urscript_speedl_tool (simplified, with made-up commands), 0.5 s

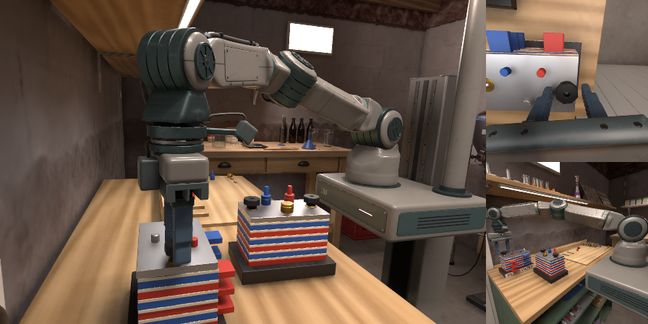R -77 174 369, 0 100 0, 40 0 -92, 44. Base. Camera 1180, 1 17 99, 100 -4 0

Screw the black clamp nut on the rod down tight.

speedl(in_tool([0.001, 0.000, 0.000, -0.01, 0.00, 0.27]), a=5)
rq_move(200)
set_base([0.000, 0.000, 0.000])
